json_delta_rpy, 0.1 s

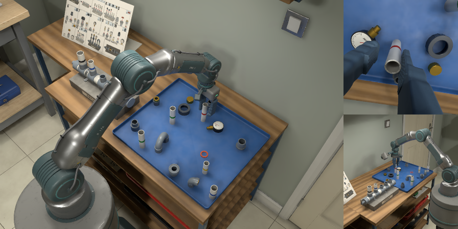R 683 -102 86, 0 0 -100, 11 99 0, 37. Base. Camera -138 -607 1209, 48 40 -78, 65 -76 1

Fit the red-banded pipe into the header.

{"arm": {"position": {"x": 0.4, "y": 0.6, "z": -0.6}, "rotation": {"roll": 0.0, "pitch": 0.1, "yaw": -0.5}, "grip": 0.00}}
